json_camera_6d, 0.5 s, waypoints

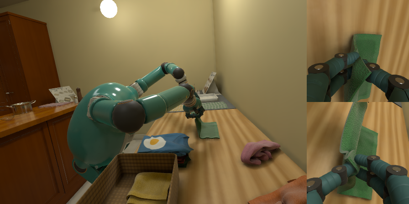R 228 66 862, 43 46 78, 83 -54 -14, 0, tips 0 -12 145, 12 3 146, -12 3 147. L 265 29 1046, 47 88 7, 85 -43 -30, 0, tips 0 7 146, 12 -6 148, -12 -5 147. Base. Camera 1156, -12 -98 -18
{"right": {"position": [0.228, 0.066, 0.862], "rotation": [-0.355, -0.710, 0.608, 0.832, -0.536, -0.140], "gripper": 0.000, "thumb": [0.000, -0.012, 0.145], "index": [0.012, 0.003, 0.146], "middle": [-0.012, 0.003, 0.147]}, "left": {"position": [0.265, 0.029, 1.046], "rotation": [0.236, -0.203, 0.950, 0.852, -0.428, -0.303], "gripper": 0.000, "thumb": [0.000, 0.007, 0.146], "index": [0.012, -0.006, 0.148], "middle": [-0.012, -0.005, 0.147]}, "base": [0.000, 0.000, 0.000]}

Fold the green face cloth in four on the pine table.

{"right": {"position": [0.182, 0.104, 0.882], "rotation": [-0.365, -0.684, 0.631, 0.848, -0.525, -0.078], "gripper": 0.000, "thumb": [0.000, 0.003, 0.138], "index": [0.012, -0.008, 0.141], "middle": [-0.012, -0.010, 0.140]}, "left": {"position": [0.218, 0.066, 1.066], "rotation": [0.236, -0.204, 0.950, 0.887, -0.354, -0.296], "gripper": 0.000, "thumb": [0.000, -0.011, 0.137], "index": [0.012, 0.010, 0.140], "middle": [-0.012, 0.009, 0.140]}, "base": [0.000, 0.000, 0.000]}
